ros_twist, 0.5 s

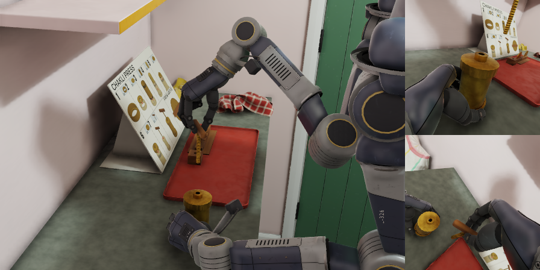R 462 -10 1051, 2 -2 -100, 80 60 1, 9, tips 16 34 124, 24 58 125, 7 58 125, -10 43 56, -22 42 51. L 428 63 825, 1 -79 -61, -96 17 -24, 55, tips 16 -12 125, 20 -82 125, 6 -82 125, -13 -82 121, -27 -80 109. Base. Camera 121 926 1511, 30 -85 -44, -94 -35 3

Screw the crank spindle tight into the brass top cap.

right_twist: {linear: {x: -0.056, y: 0.141, z: -0.037}, angular: {x: -0.01, y: -0.02, z: 0.37}}
right_gripper: {position: 0.000}
right_thumb: {thumb_x: 0.000, thumb_y: 0.000, thumb_z: 0.000}
right_index: {index_x: 0.000, index_y: 0.000, index_z: 0.000}
right_middle: {middle_x: 0.000, middle_y: 0.000, middle_z: 0.000}
right_ring: {ring_x: 0.000, ring_y: 0.000, ring_z: 0.000}
right_little: {little_x: 0.000, little_y: 0.000, little_z: 0.000}
left_twist: {linear: {x: 0.000, y: 0.000, z: 0.000}, angular: {x: 0.00, y: 0.00, z: 0.00}}
left_gripper: {position: 0.040}
left_thumb: {thumb_x: -0.002, thumb_y: 0.007, thumb_z: 0.002}
left_index: {index_x: -0.001, index_y: -0.003, index_z: 0.000}
left_middle: {middle_x: -0.001, middle_y: -0.005, middle_z: 0.001}
left_ring: {ring_x: 0.001, ring_y: 0.002, ring_z: 0.001}
left_little: {little_x: 0.000, little_y: 0.000, little_z: 0.000}
cmd_vel: {linear: {x: 0.000, y: 0.000}, angular: {z: 0.000}}
